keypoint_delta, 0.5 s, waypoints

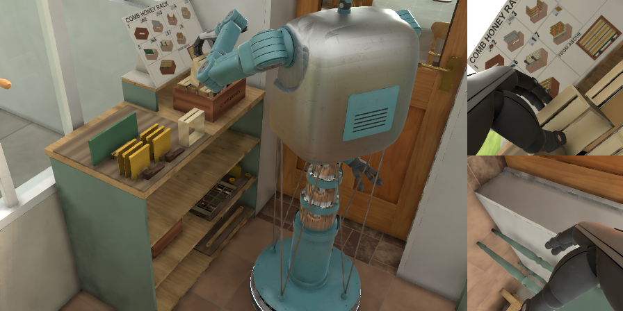R 595 1214 1500, 40 52 -75, 76 27 59, 96, tips 15 -12 123, 21 106 124, 4 106 125. L -91 789 1777, -19 98 1, 84 16 -52, 41, tips 15 -18 124, 24 -75 126, 7 -75 125. Base. Camera 1822, 2 58 81, 100 -3 0

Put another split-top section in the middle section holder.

L499508499492498506516505491t501490499i499506499m500505499 B500500500
